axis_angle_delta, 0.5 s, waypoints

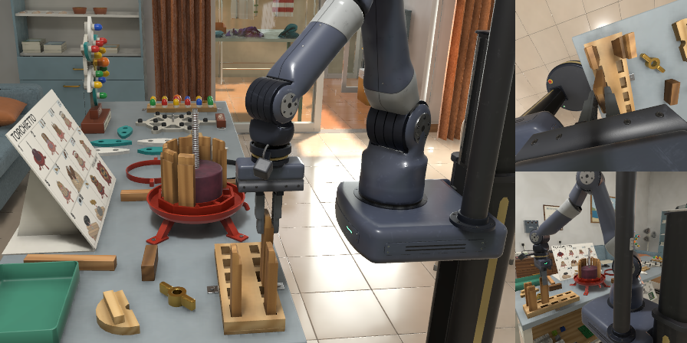R 379 250 157, 0 0 -100, 100 1 0, 15. Base. Camera 516 1128 587, -12 -93 -35, -99 12 2

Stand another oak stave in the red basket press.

position: -0.7 -16.5 5.1; rotation: -0.19 0.64 -0.75 0.1; gripper: 0.0
base: 0.0 0.0 0.0
